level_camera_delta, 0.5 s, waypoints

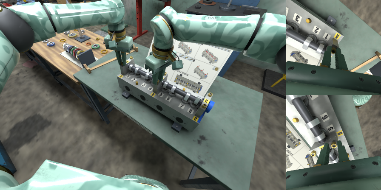R 63 346 353, -1 100 0, -77 -1 -64, 22. L -101 347 475, 0 100 0, -96 0 29, 12. Base. Head 12 52. Camera 532, 0 79 61, 100 0 0

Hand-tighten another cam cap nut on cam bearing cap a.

R500500499501408500500 L500501500500623500488 B500500500 E499500
